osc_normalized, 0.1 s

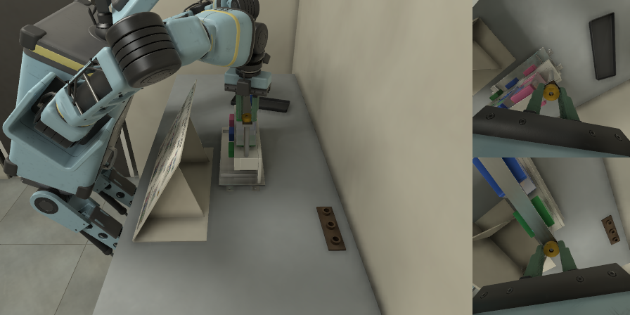R 488 -122 245, 0 0 -100, 95 -32 0, 28. L 488 181 239, 0 0 -100, 75 66 0, 28. Base. Camera 459 -901 690, 0 80 -60, 100 0 0

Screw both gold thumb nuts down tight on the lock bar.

[0.001, 0.005, 0.000, 0.010, 0.003, -0.010, 0.65, 0.000, 0.000, 0.000, 0.000, 0.000, 0.000, 0.65, 0.000, 0.000, 0.000]
